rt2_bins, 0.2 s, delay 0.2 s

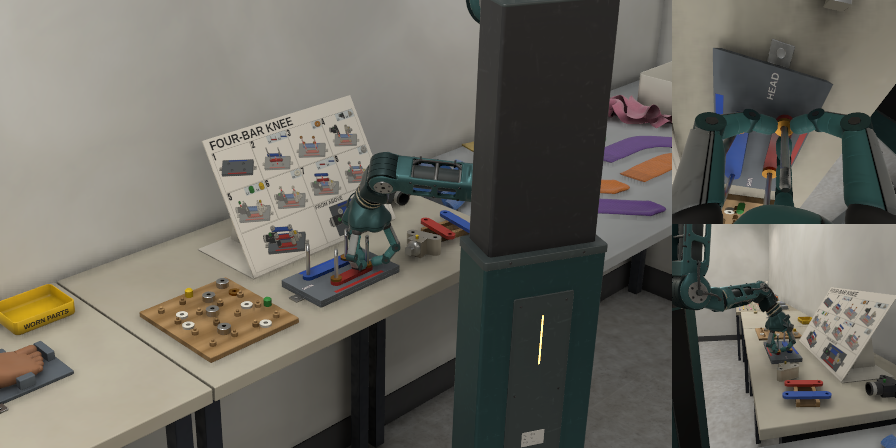R 230 189 24, 0 0 -100, -98 -20 0, 17, tips 0 -17 136, 15 8 136, -14 8 136. Base. Camera -1654 836 1052, 87 -27 -42, -30 -95 -1

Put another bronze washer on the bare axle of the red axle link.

0 128 128 128 128 128 129 219 128 126 128 129 129 128 127 129 128 128 128 128
